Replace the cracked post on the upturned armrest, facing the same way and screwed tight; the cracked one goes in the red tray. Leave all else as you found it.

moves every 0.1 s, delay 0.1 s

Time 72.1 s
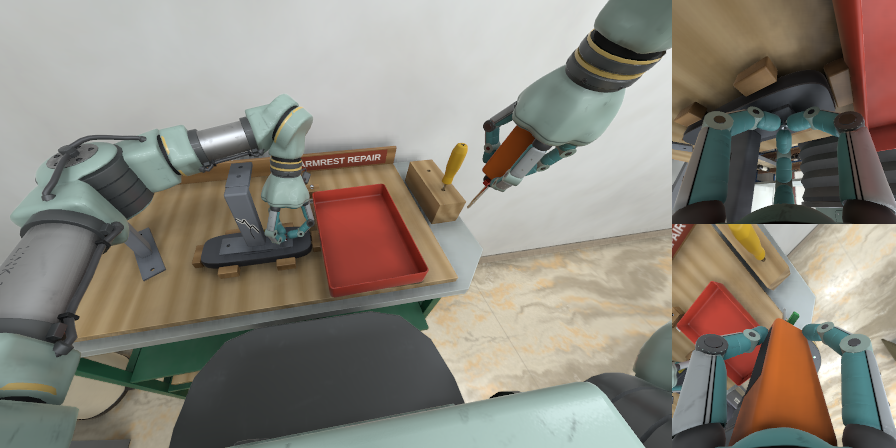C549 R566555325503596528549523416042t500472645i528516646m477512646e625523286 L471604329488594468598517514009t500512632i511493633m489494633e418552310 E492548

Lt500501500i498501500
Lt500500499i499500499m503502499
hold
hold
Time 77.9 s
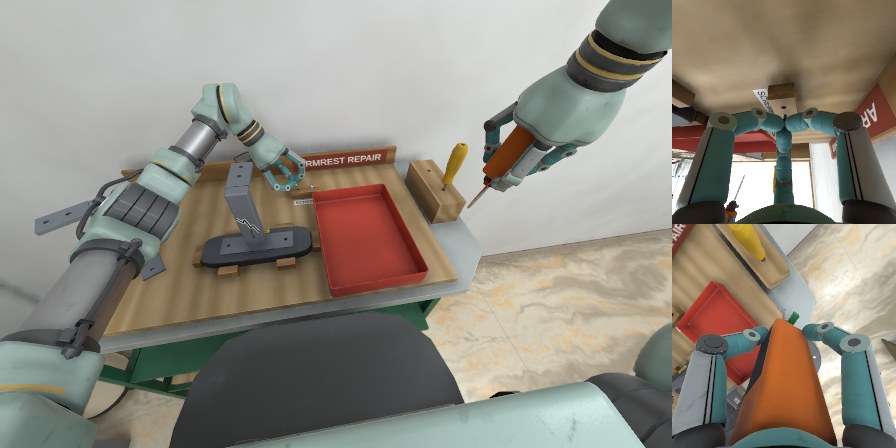C549 R566555325503596528549523416042t500472645i528516646m477512646e625523286 L472602375551586499458526587005t500511632i509495633m490494633e421568310 E492548

Rt500529485i462477475m537481473
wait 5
L500498497
hold
hold
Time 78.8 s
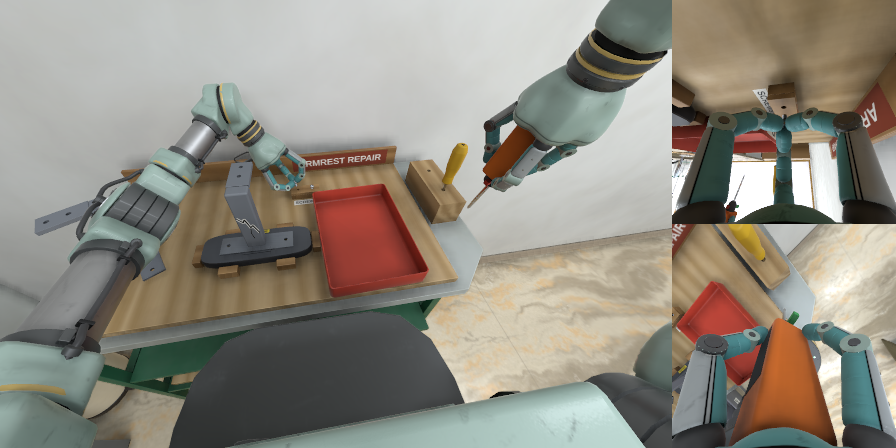C549 R566555325503596528549523416042t500472645i528516646m477512646e625523286 L472601375551586499458526587005t500511632i509495633m490494633e421568310 E492548

L499499498
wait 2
L501502498500500503500
L502505498500500507500
L503506498
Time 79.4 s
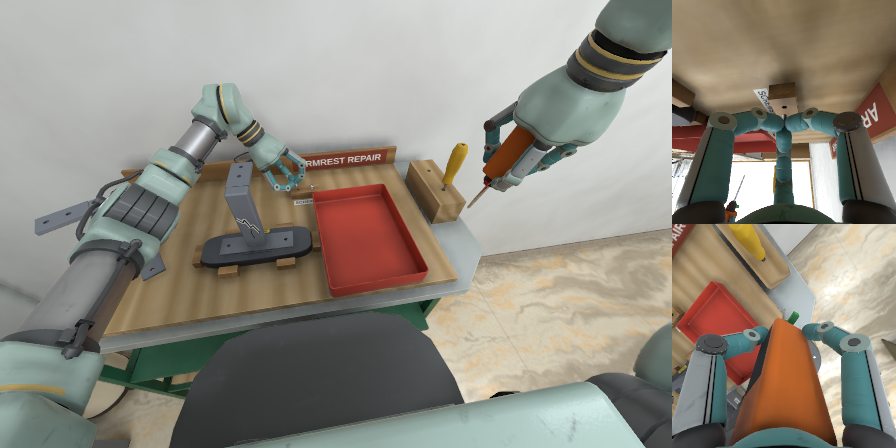C549 R566555325503596528549523416042t500472645i528516646m477512646e625523286 L472602374551586499458526587005t500511632i509495633m490494633e420569309 E492548

L502506498500500505500
L501504498
L500503498
L500502498
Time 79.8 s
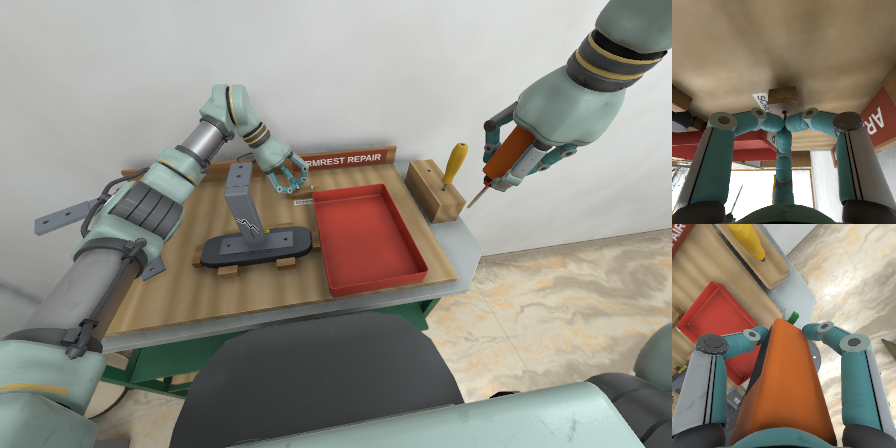C549 R566555325503596528549523416042t500472645i528516646m477512646e625523286 L472604374546589499457523587005t500511632i509495633m490494633e422568310 E492548

L500502498
Ri461479475
hold
hold
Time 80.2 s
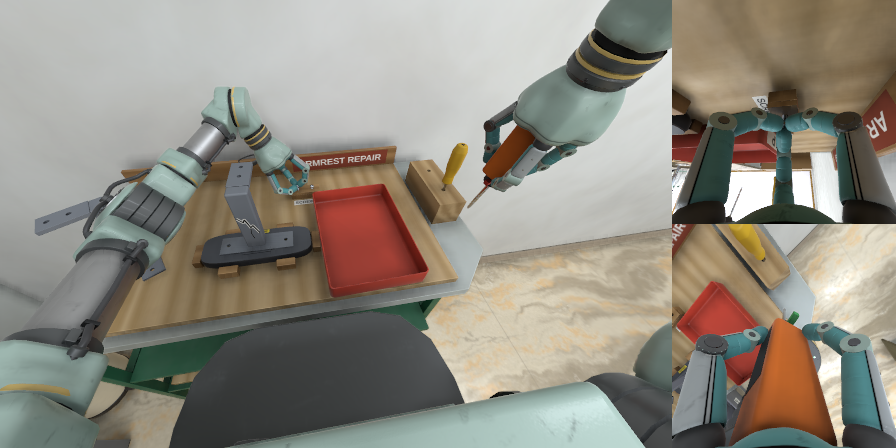C549 R566555325503596528549523416042t500472645i528516646m477512646e625523286 L473605374546589499457523587005t500511632i509495633m490494633e422569310 E492548

hold
L499500498
L498501498
L498502498
L498502499
hold
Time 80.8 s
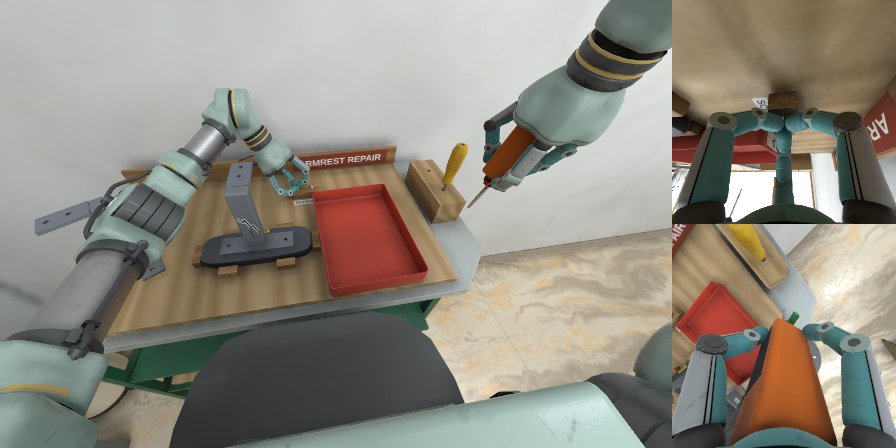C549 R566555325503596528549523416042t500472645i528516646m477512646e625523286 L473606374546589499457523587005t500511632i509495633m490494633e422569310 E492548

hold
hold
hold
Lm501500500
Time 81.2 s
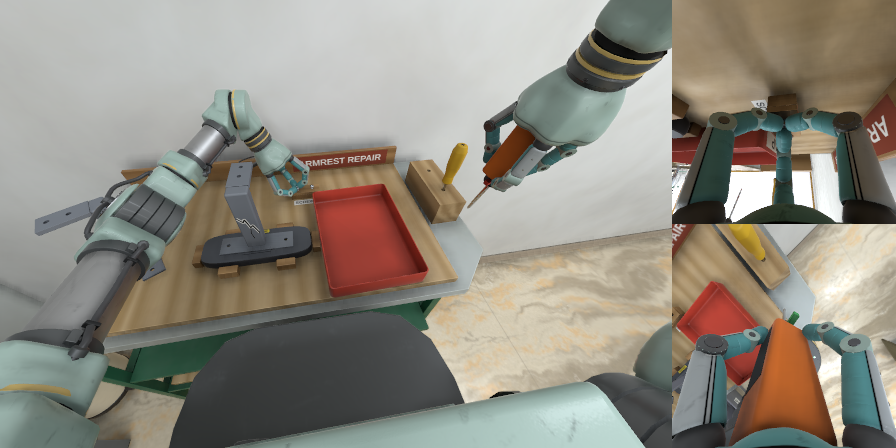C549 R566555325503596528549523416042t500472645i528516646m477512646e625523286 L472606374546589499457523587005t500511632i509495633m490494633e422569310 E492548

Lm501500500
Lt500502500i501499500m499499500
Lt500503500i503498500m497499500
Lt500505500i504498500m496498500
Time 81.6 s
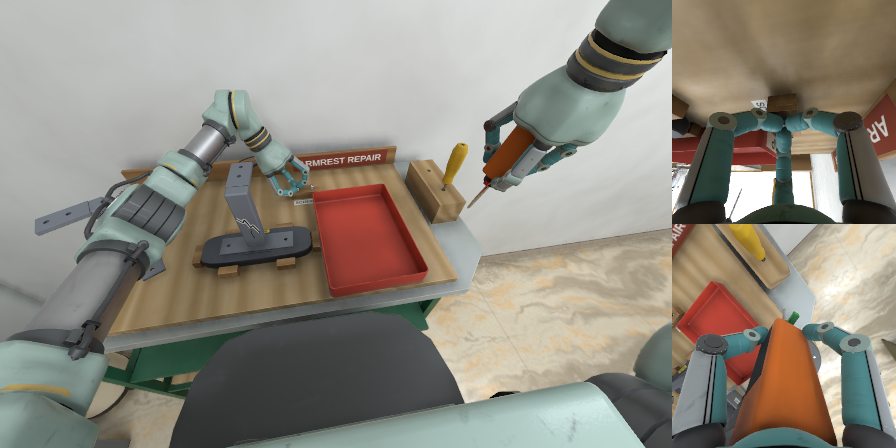C549 R566555325503596528549523416042t500472645i528516646m477512646e625523286 L472606374546589499457523587006t500512632i509495633m490494633e422569310 E492548

Lt500505500i506497500m496498500
Lt500505501
L499499498t500505501i505497501
hold
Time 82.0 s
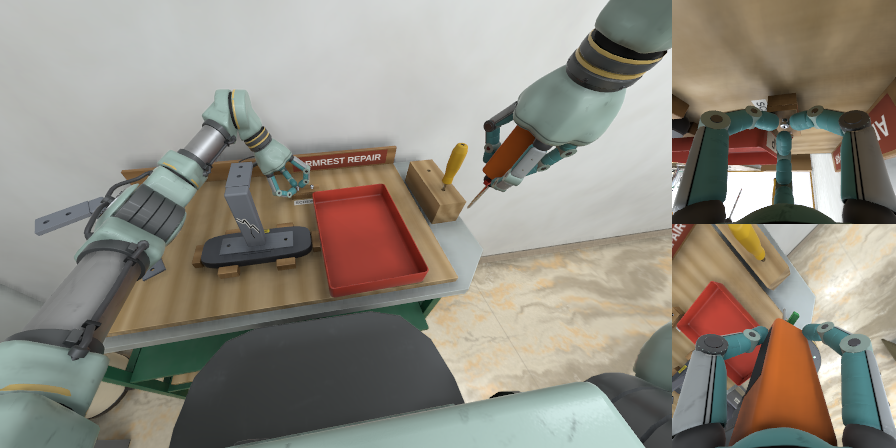C549 R566555325503596528549523416042t500472645i528516646m477512646e625523286 L473606374546589499457523587016t500516632i514492632m486492633e422569310 E492548

Li503498501
Lt500502501
Li503499501
L499499498t500501502
L499497498
L498494498
L498490498i501500501
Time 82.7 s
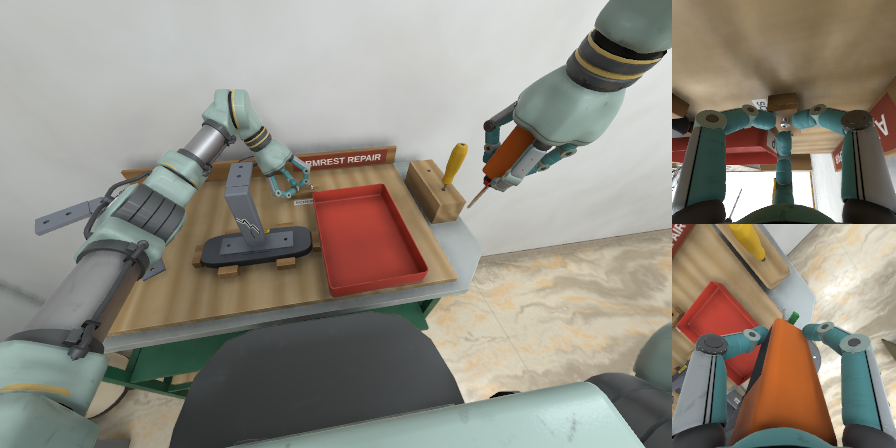C549 R566555325503596528549523416042t500472645i528516646m477512646e625523286 L472606374546589499457523587020t500519633i516491632m485492633e422569310 E492548

L497487498i499500500
L497485498t500499499i498501500
L497487498t500498499
Rm536480473
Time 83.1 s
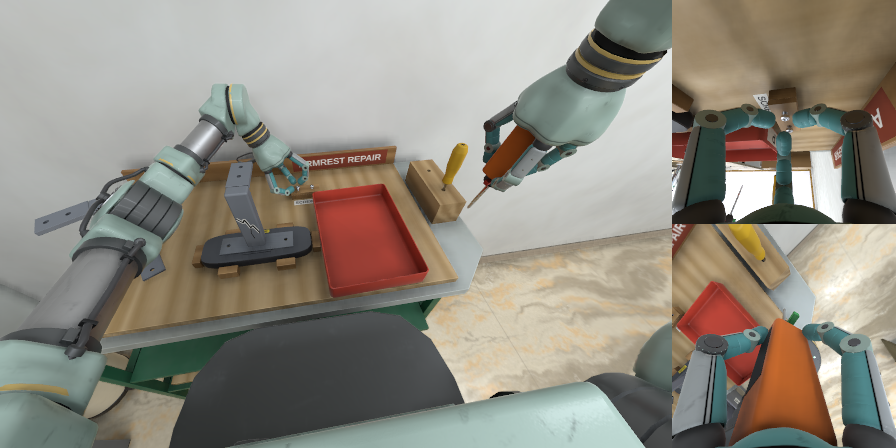C549 R566555325503596528549523416042t500472645i528516646m477512646e625523286 L472603374546589499457523587020t500519634i516491633m485492633e422567310 E492548

hold
hold
hold
L499495497502502501500t500508500i507496500m492496500
L499490496503505502500t500516501i514492502m485491502
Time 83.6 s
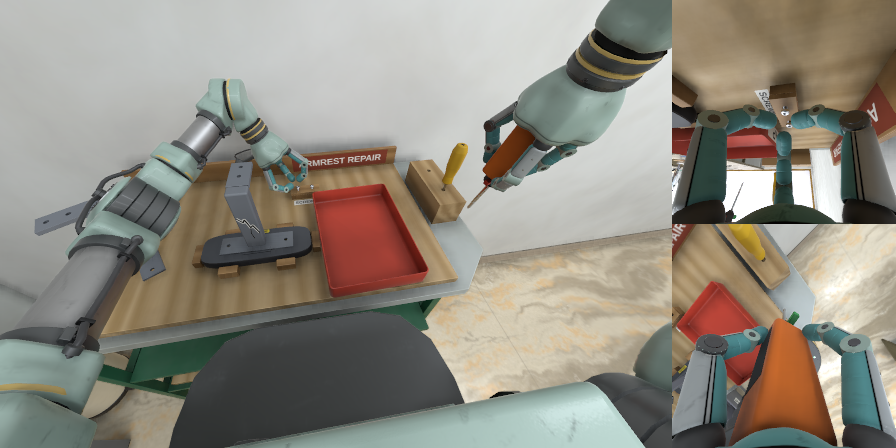C549 R566555325503596528549523416042t500472645i528516646m477512646e625523286 L472601374546589499457523587018t500517633i515491633m485492633e421566310 E492548

L499482493504510505500t500518506i518490508m482489508
L499473490506515506500t500513507
L500465487507518508500
L499459486508520509500
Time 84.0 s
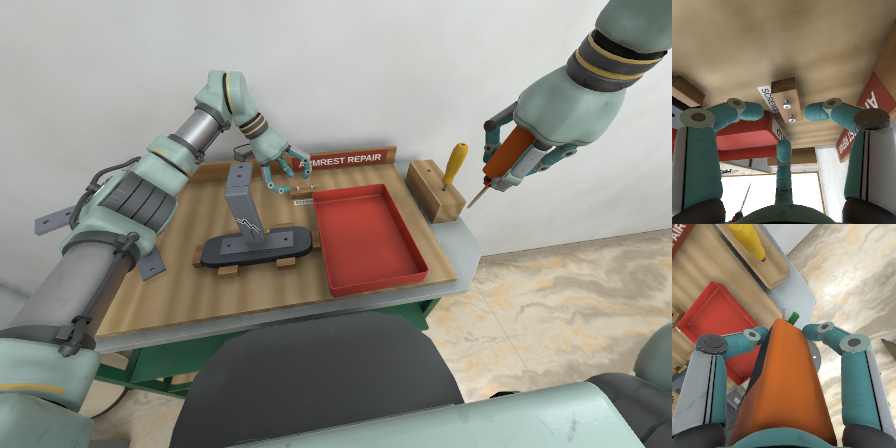C549 R566555325503596528549523416042t500472645i528516646m477512646e625523286 L471598373542591499463518591055t500535638i531482639m469482639e421563310 E492548

L499455485508521509500t500501501
L499454485508522510500t500502501
L498453484508522510500t500501500
L498454482508522510500t500500499e503462498
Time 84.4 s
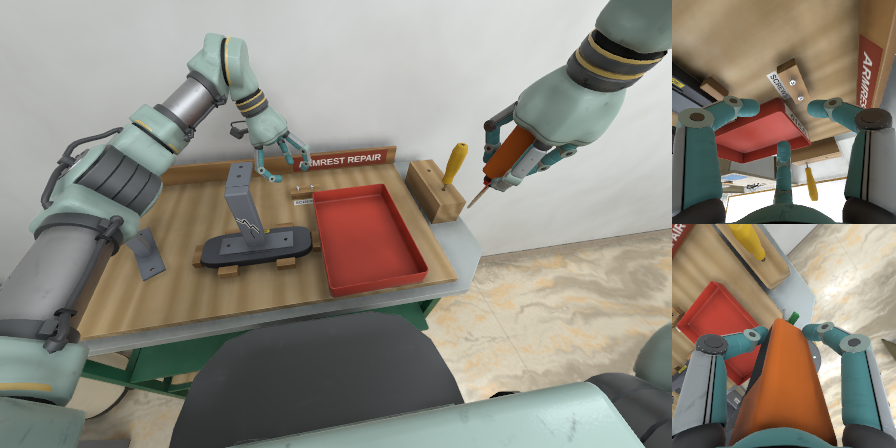C549 R566555325503596528549523416042t500472645i528516646m477512646e625523286 L471585369533594499483507598061t500538641i534481641m467480641e420552311 E492548

L496455480508522509500t500501500
L495457477508522509500t500501500
L493460473508522509500
L491464469508522510500
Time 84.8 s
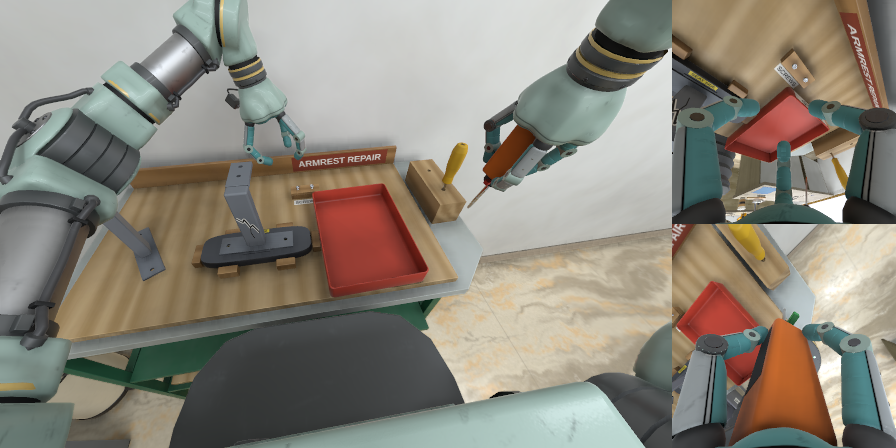C549 R566555325503596528549523416042t500472645i528516646m477512646e625523286 L470571364523597501506498600061t500539641i534481641m467480641e419540310 E492548

L489469465508522510500
L487474461508522510500
L486479457508522509500
L484483455508522509500
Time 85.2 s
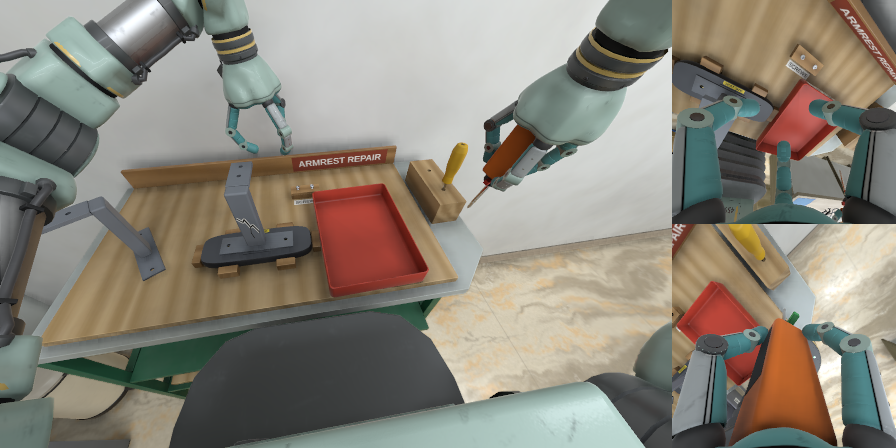C549 R566555325503596528549523416042t500472645i528516646m477512646e625523286 L467561355513599505530491595062t500539641i534481641m467480641e414531306 E492548

L483488453508521509500
L482491452508521510500e472491483
L482495452508522510500
L483498452508522510500
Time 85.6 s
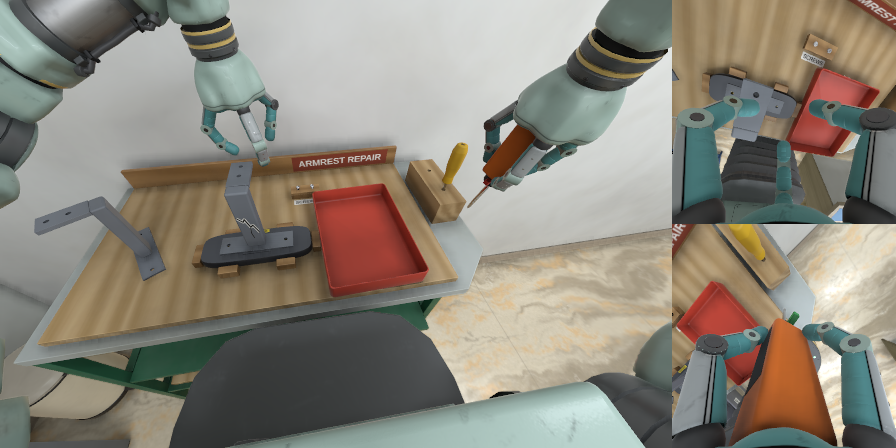C549 R566555325503596528549523416042t500472645i528516646m477512646e625523286 L462557341505599513552487584062t500539641i534481641m467480641e404526300 E492548

L484502457507520509500
L486504462506518508500
L489505472505514506500
L493505482503511504500
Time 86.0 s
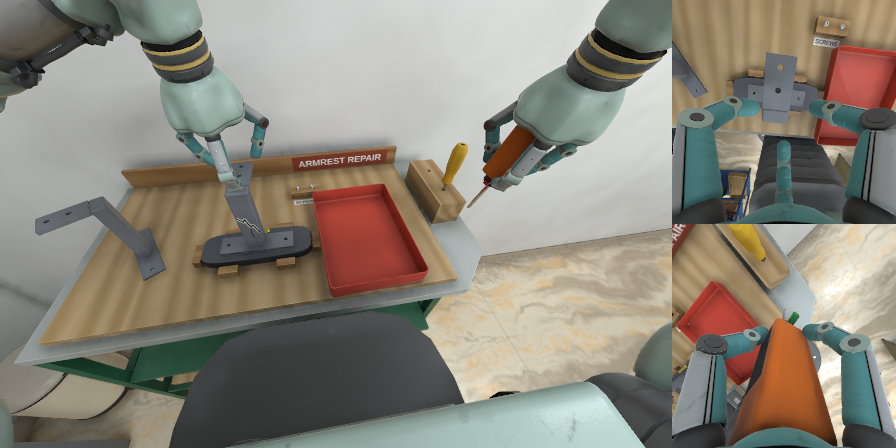C549 R566555325503596528549523416042t500472645i528516646m477512646e625523286 L458557328498598521571487570062t500539641i534481641m467480641e397524295 E492548

L496504490502506503500
hold
hold
hold
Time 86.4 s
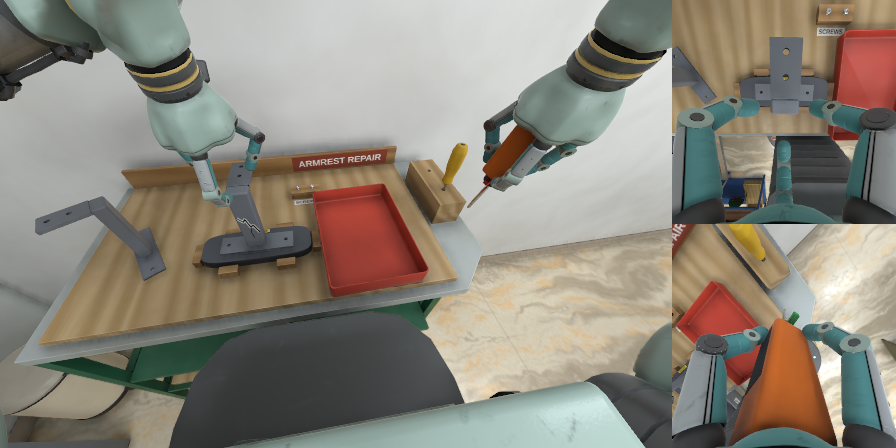C549 R566555325503596528549523416042t500472645i528516646m477512646e625523286 L456559324496597524577488562062t500539641i534481641m467480641e394524293 E492548

hold
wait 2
L500505500
L500512500500501499500
L500522501
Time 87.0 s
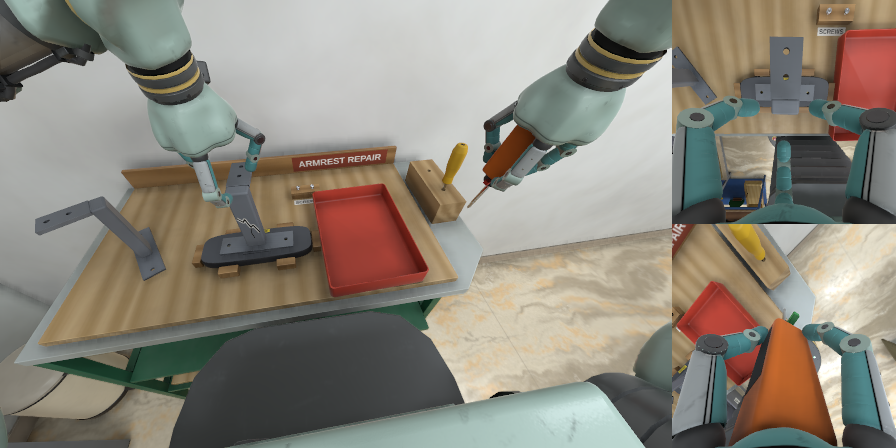C549 R566555325503596528549523416042t500472645i528516646m477512646e625523286 L456559324496597524577488562062t500539641i534481641m467480641e394524293 E492548

L500528500
L500530500
L500529499
L499524499
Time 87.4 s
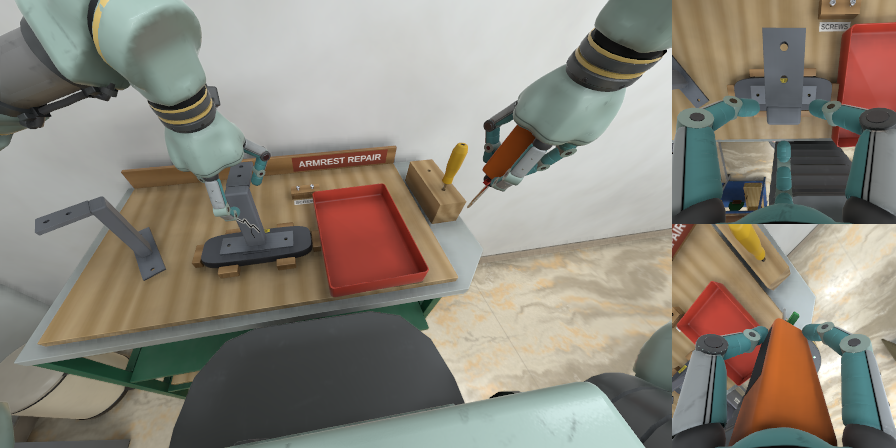C549 R566555325503596528549523416042t500472645i528516646m477512646e625523286 L456568324497597524578488561062t500539641i534481641m467480641e393530295 E492548

L499518498e498517503
Le500513503
L499505499
hold
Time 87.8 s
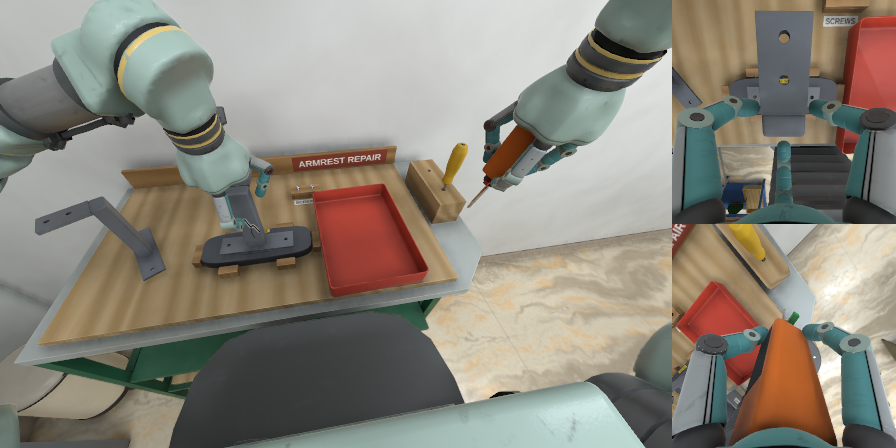C549 R566555325503596528549523416042t500472645i528516646m477512646e625523286 L456574324497597524578487562062t500539641i534481641m467480641e392536296 E492548

hold
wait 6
Lt500496496i496502494m504503494
Lt500495494
Li496502494m504503494
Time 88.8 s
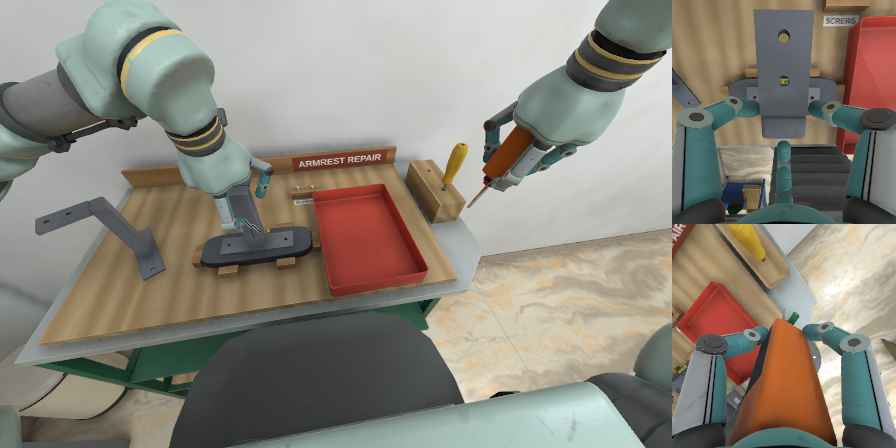C549 R566555325503596528549523416042t500472645i528516646m477512646e625523286 L456574325497597524578487562057t500537639i532482638m469482638e393537296 E492548

Lt500498497i496502496m504502496
Lt500499499i496502498m504502498
Lt500499499i496502499m504502499
Lt500498498i496502499
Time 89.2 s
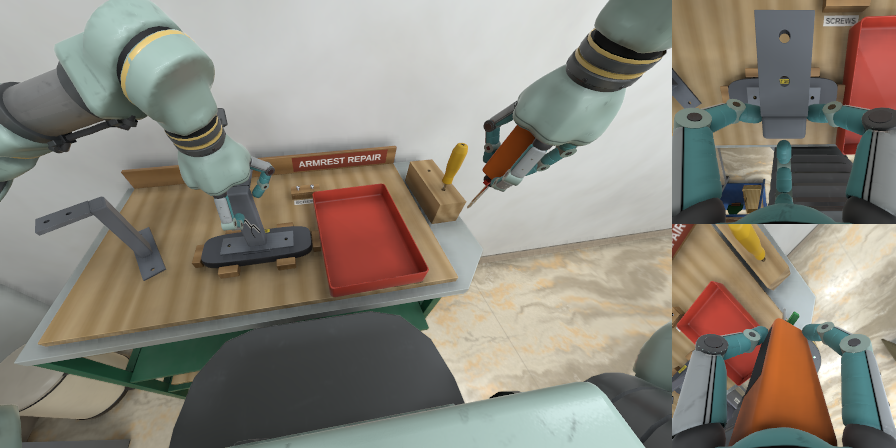C549 R566555325503596528549523416042t500472645i528516646m477512646e625523286 L456574325497597524578487562048t500534634i527484633m473485633e393537296 E492548

Lt500497498i495503499m505503499
Lt500497500i499501500m505503500
Lt500501502
Lm504503500
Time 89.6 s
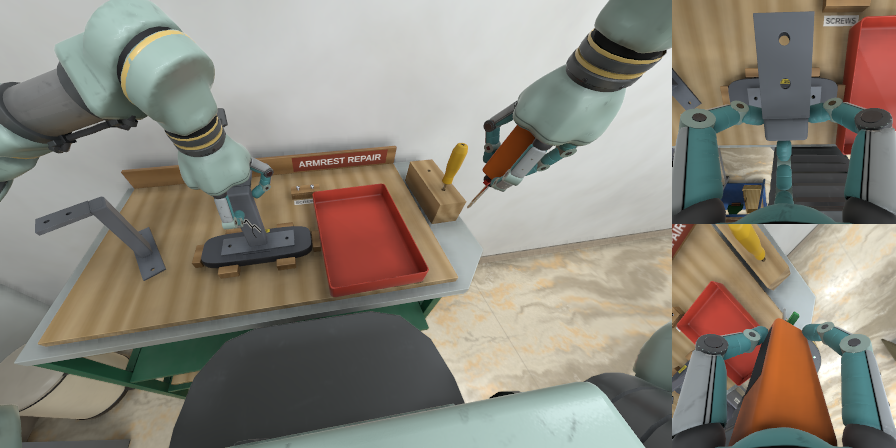C549 R566555325503596528549523416042t500472645i528516646m477512646e625523286 L456574325497597524578487562041t500532634i525485633m478488633e393537296 E492548

Lm505503500
Li500500499
Lm505502500
Lm505502500
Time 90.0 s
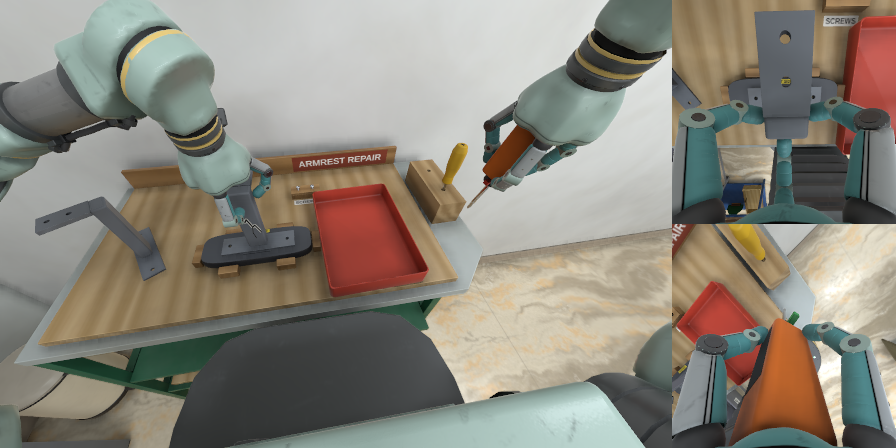C549 R566555325503596528549523416042t500472645i528516646m477512646e625523286 L456574325497597524578487562039t500534635i525485633m483490633e393537296 E492548

Lm505503500
Ri462478475m537480473 Lm505503500
Lm505503500
Lm505503500
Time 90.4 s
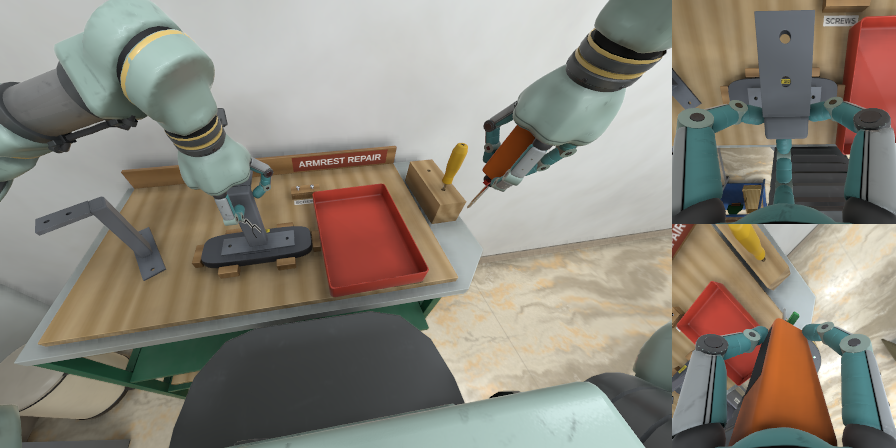C549 R566555325503596528549523416042t500472645i528516646m477512646e625523286 L456574325497597524578487562035t500534635i525485633m489493633e393537296 E492548

Lm505503500
Lm505503500
Lt500497498i498502499m502501498
Lt500494497i494503498m504502496
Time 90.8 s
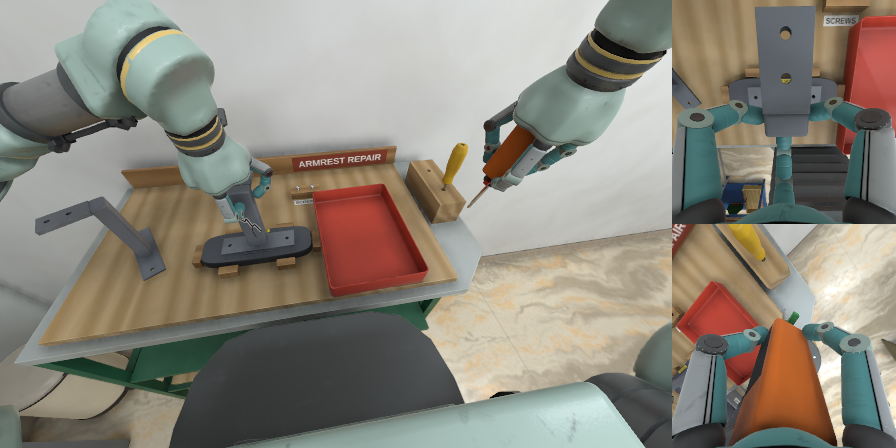C549 R566555325503596528549523416042t500472645i528516646m477512646e625523286 L456574324497597524578487562031t500534635i525485633m494496634e393537296 E492548

hold
Li494503497m504503495
Lt500494498i494504497m506504495
Lt500494497i493505496
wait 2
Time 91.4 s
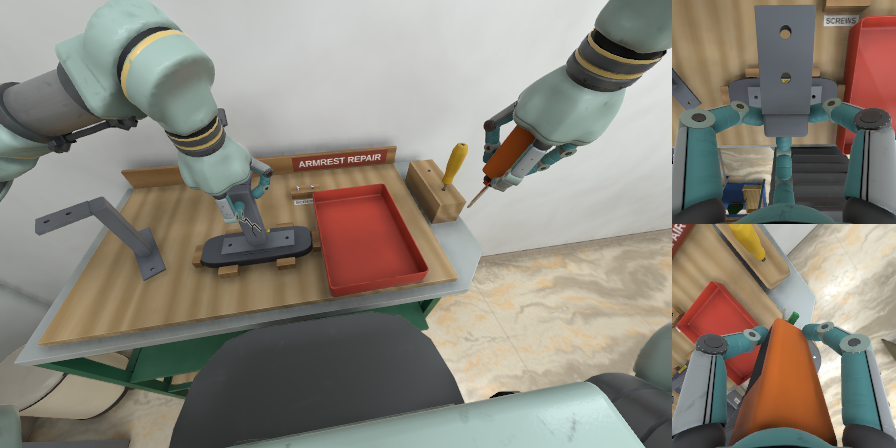C549 R566555325503596528549523416042t500472645i528516646m477512646e625523286 L456574324497597524578488562029t500532634i524485632m494496632e393537296 E492548

L499493499
L499487499
L502476499500503500500
L507469500500506500500
L525468503500512500500i492505495
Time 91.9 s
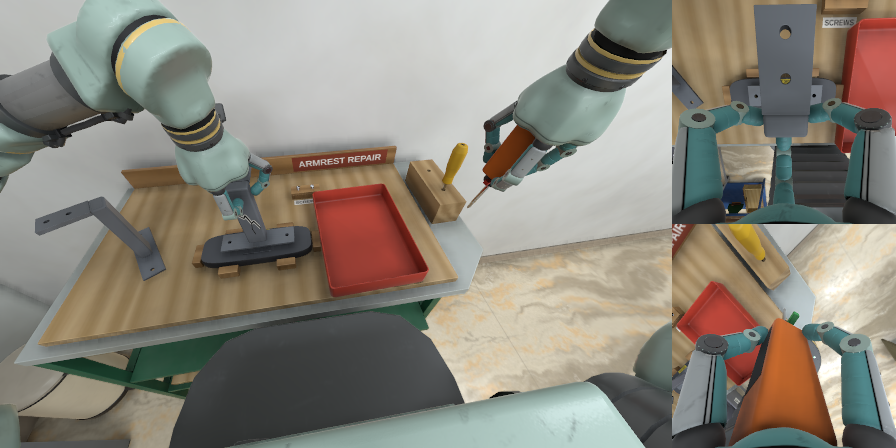C549 R566555325503596528549523416042t500472645i528516646m477512646e625523286 L456572325497597524578488561029t500532634i524485632m494496632e393535296 E492548

L544474507501517500500t500493497i491506495m507504494
L560483509501521500500t500492496i490507494m508505493
L569491511501523500500m509505493
L572497512500523500500e559498526
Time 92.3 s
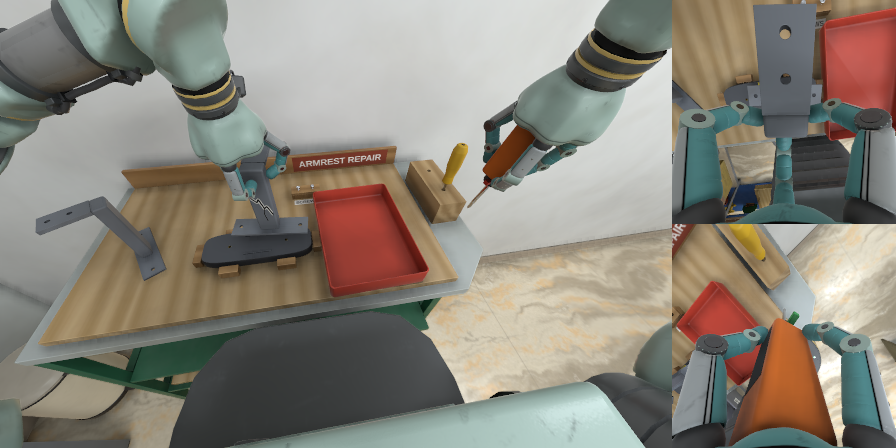C549 R566555325504596528549523416042t500472645i528516646m477512646e626523286 L467563327500597524586488549029t500532634i524485632m494496632e402528299 E492548

L573500512500523500500e561501524
L573503512500523499500e562506522
L572504511501523499500
L568506510501522499500
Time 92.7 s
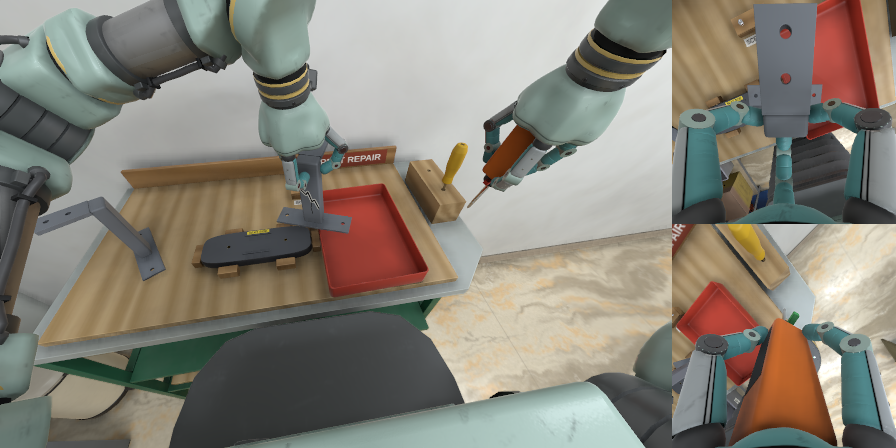C549 R566555325503596528549523416042t500472645i528516646m477512646e625523286 L490563331506597523596488526028t500532634i524485632m494496632e420527307 E492548

L561506509501521499500
L546506507501517499500
L530505504500513499500
L515504502
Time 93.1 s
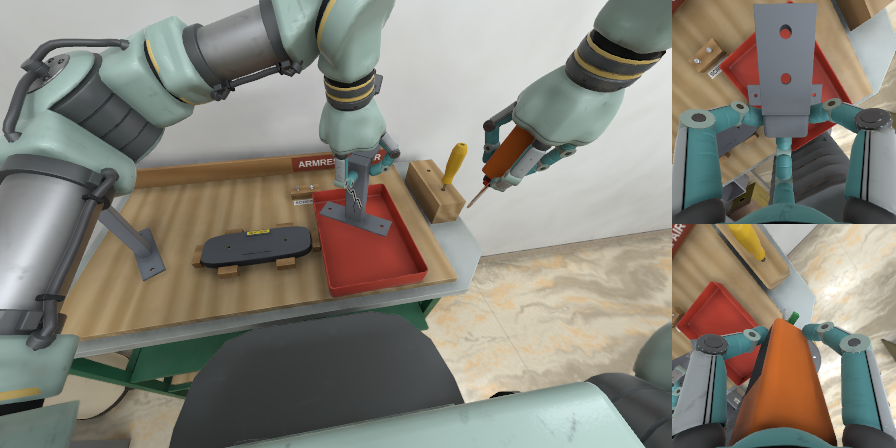C549 R566555325503596528549523416042t500472645i528516646m477512646e625523286 L510566334511597521599488504028t500532634i524485632m494496632e436528311 E492548

hold
hold
hold
L499498498
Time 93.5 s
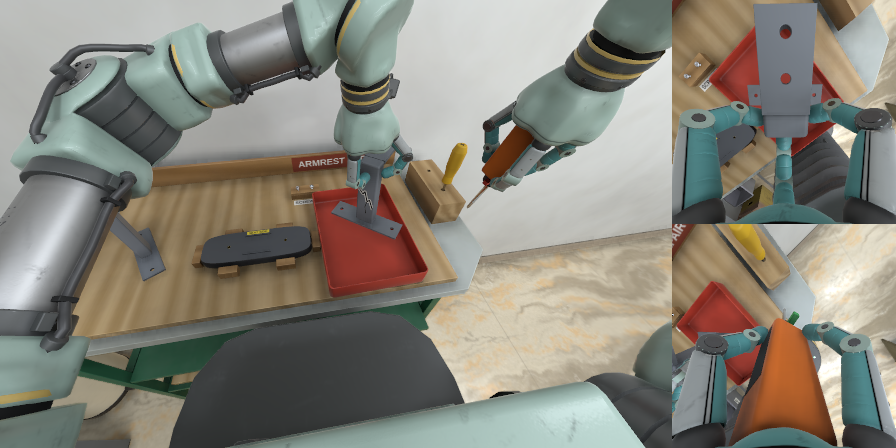C549 R565555325504596528549523416042t500472645i528516646m477512646e625523286 L514567335513597520599487497028t500532634i524485632m494496632e440529311 E492548

hold
Lt500492497i489507494m508504494
hold
hold
L497506499500501502500
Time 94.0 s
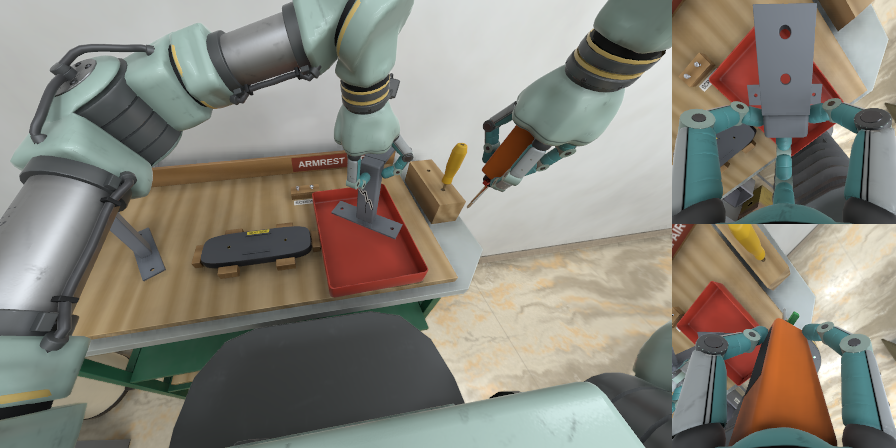C549 R565555325503596528549523416042t500472645i528516646m477512646e625523286 L514567335513597520599487497028t500532634i524485632m494496632e439529311 E492548

L496514499499502503500
L496525499
L497530499
L498529499e498524505
